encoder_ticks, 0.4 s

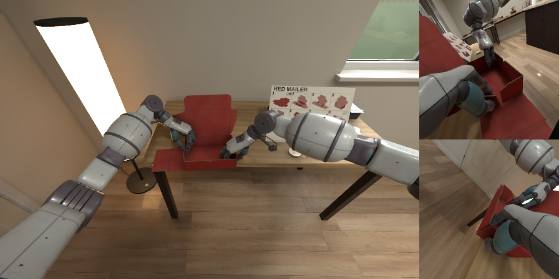R joints 92 46 -81 95 90 -55 -54, 725 -130 811, 18 -9 -98, -3 99 -10, 14, tips 24 55 150, 30 89 153, 6 90 153. L joints 73 23 -33 68 82 -93 -60, 778 121 829, -19 -10 -98, -3 100 -9, 0, tips 22 -48 152, 31 -65 154, 5 -66 154. Torso joints 451. Base. Head 0 43. Camera 211 -1 1413, 73 0 -68, 0 -100 0
3089,2568,1129,3128,3074,1425,1437,14,24,55,150,30,89,153,6,90,153,2879,2308,1674,2822,2986,988,1364,0,22,-48,152,31,-65,154,5,-66,154,451,0,0,2048,2048,2537

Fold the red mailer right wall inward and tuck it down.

3061,2580,1164,3113,3146,1446,1362,0,23,74,143,30,79,152,6,86,152,2883,2302,1664,2806,2980,982,1361,0,25,-71,143,29,-50,147,7,-56,150,450,0,0,2048,2048,2538
